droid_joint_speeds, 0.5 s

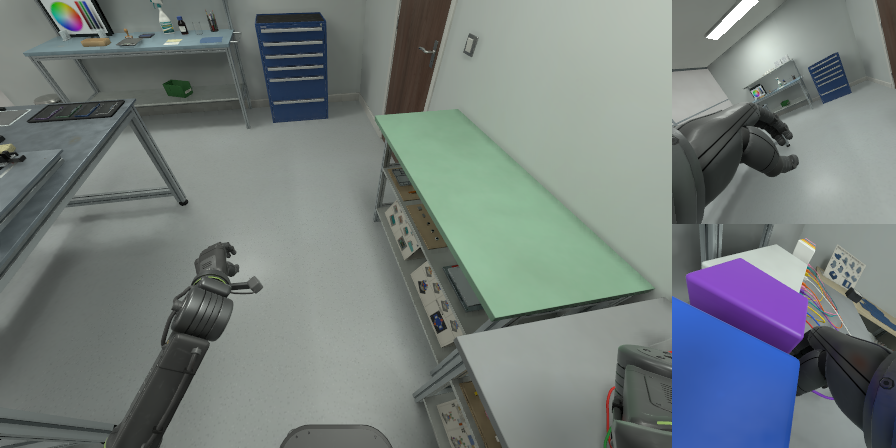R joints 35 40 99 49 -78 -71 95, 90 -770 907, 1 -22 -98, -100 -5 0, 6, tips 10 30 104, 19 48 105, 5 50 105, -8 36 47, -18 35 43. L joints -11 22 -12 133 -23 -65 60, 465 239 1015, 52 -3 -85, -76 -47 -45, 21, tips 12 -23 104, 20 -56 105, 6 -56 105, -8 -34 55, -18 -33 50. Torso joints 844. Base. Head 0 48. Camera 129 2 1513, 67 0 -74, 0 -100 0

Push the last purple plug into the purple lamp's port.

[-0.01, 0.03, 0.00, -0.06, 0.01, 0.02, 0.03, 1.00, -0.002, 0.000, -0.001, 0.000, 0.001, 0.002, 0.000, 0.000, 0.000, 0.000, 0.000, 0.000, 0.000, 0.000, 0.000, 0.00, 0.00, 0.00, 0.00, 0.00, 0.00, 0.00, 0.74, 0.000, 0.000, 0.000, 0.000, 0.000, 0.000, 0.000, 0.000, 0.000, 0.000, 0.000, 0.000, 0.000, 0.000, 0.000, 0.000, 0.000, 0.000, 0.000, 0.00, 0.00]
